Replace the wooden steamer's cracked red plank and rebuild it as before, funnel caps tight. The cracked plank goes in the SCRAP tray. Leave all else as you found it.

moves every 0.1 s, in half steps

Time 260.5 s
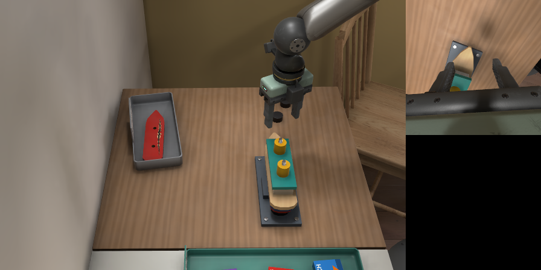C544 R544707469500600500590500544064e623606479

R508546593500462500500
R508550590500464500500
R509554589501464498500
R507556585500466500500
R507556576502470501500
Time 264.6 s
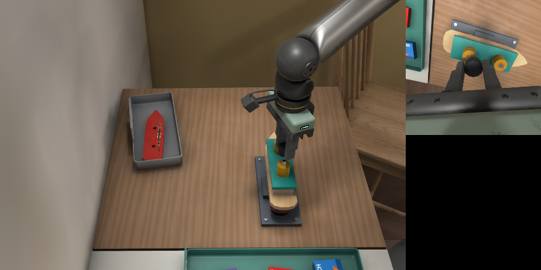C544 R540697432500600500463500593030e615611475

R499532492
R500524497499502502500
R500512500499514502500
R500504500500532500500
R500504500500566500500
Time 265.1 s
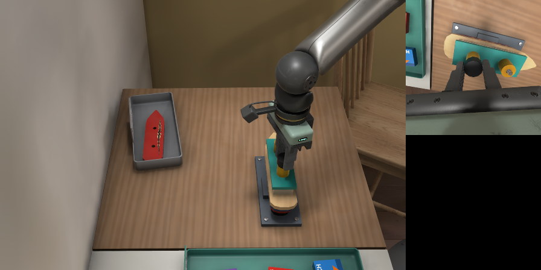C544 R540702431500600500473500596030e613612474

R500504500500598500500
R500504500500614500500
R500504500500618500500
R500504500498618499500
R500504500498618499500
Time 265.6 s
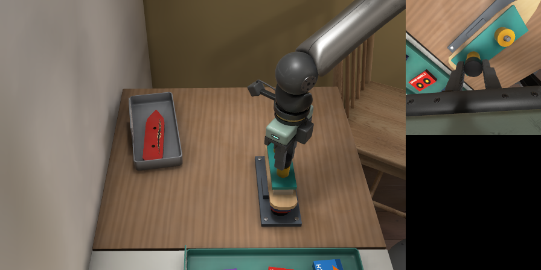C544 R540702431500600500568500573030e616607465

R500504500500618500500
R500504500500618500500
R500504500500616500500
R500504500500616500500
R500504500500618500500
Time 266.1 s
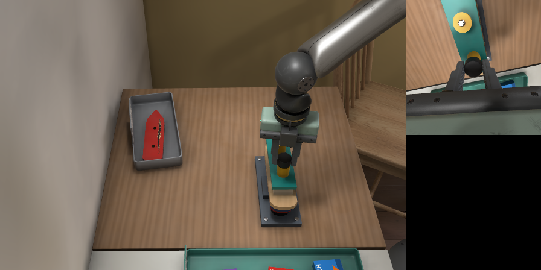C544 R540702431500600500596500473030e618604456

R500504500500618500500
R500504500500618500500
R500504500500618500500e502498478
R500504500500618500500
R500504500500618500500
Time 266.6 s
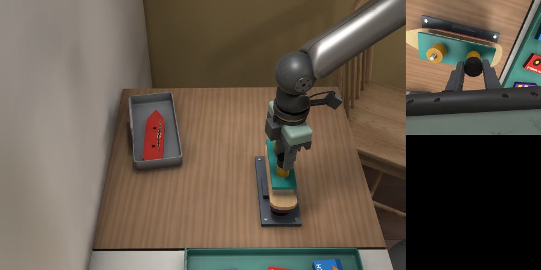C544 R540702431500600500529500404030e619603449

R500504500500618500500
R500504500500618500500
R500504500500618500500
R500504500500616500500
R500504500500616500500
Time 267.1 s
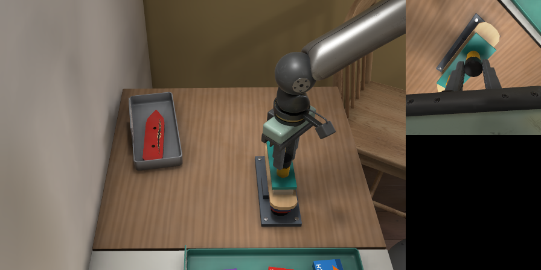C544 R540702431500600500421500439030e620603441

R500504500500618500500
R500504500500618500500
R500504500500618500500
R500504500500618500500
R500504500500618500500
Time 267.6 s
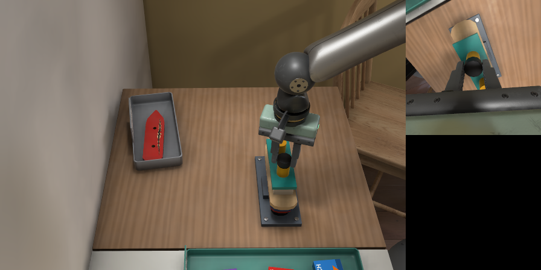C544 R540702431500600500410500543030e621604432

R500504500500618500500
R500504500500616500500
R500504500500610500500
R500504500500602500500e502514454
R500504500500572500500e503518450
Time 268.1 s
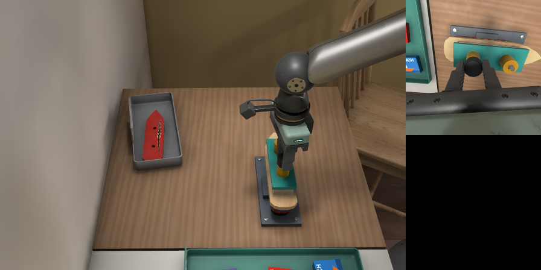C544 R540702431500600500492500600030e622606423

R500504500500532500500
hold
R500504500500502500500
hold
R500504500500500500510
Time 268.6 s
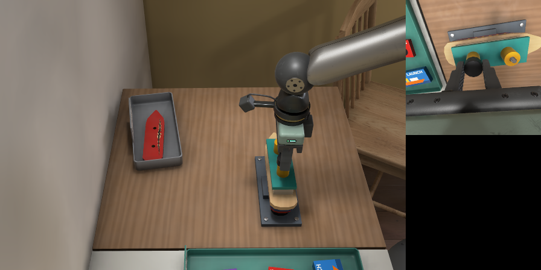C544 R540702431500600500506500600030e622607419

R500504500500492500508e500502494
R500502500500480500500e499504489
R500498500500450500500
R499500502500414500500
R499500502500394500500
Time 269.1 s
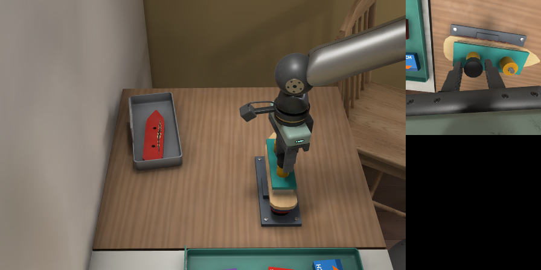C544 R540703431500600500468500595038e622607420

R500498500500388500500
R500500500500388500500
R500500500499388502500
R500500500500388500500
R500498500500388500500
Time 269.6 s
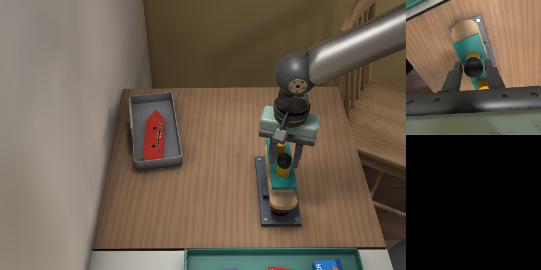C544 R540703431500600500402500518038e622604429

R500500500500388500500
R500500500500388500500
R500500500500388500500
R500500500500388500500
R500500500500388500500
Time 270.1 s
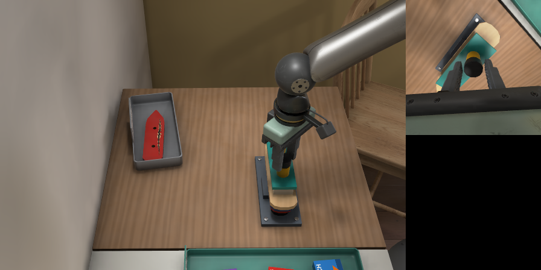C544 R540703431500600500437500422038e621603437

R500500500500388500500
R500500500500388500500
R500500500500388500500
R500500500500388500500
R500500500500388500500
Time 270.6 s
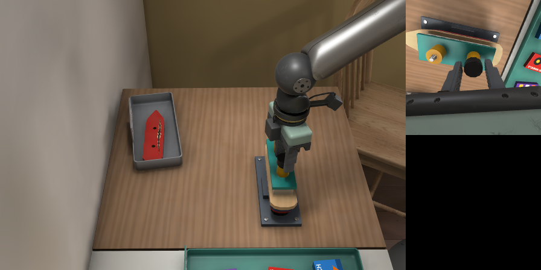C544 R540703431500600500538500407038e620603445

R500500500500388500500
R500500500500388500500
R500500500500388500500
R500500500500388500500
R502500501500388500500
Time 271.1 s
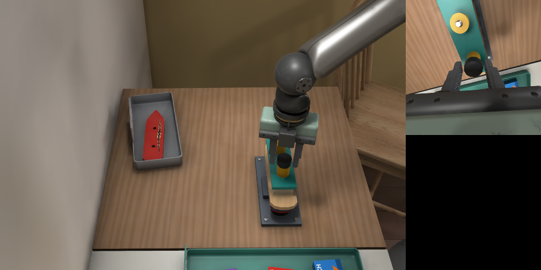C544 R540703431500600500599500489038e618604453

R502500501500388500500
R500500500500388500500
R498500499500388500500
R500500500500388500500
R500502500500388500500
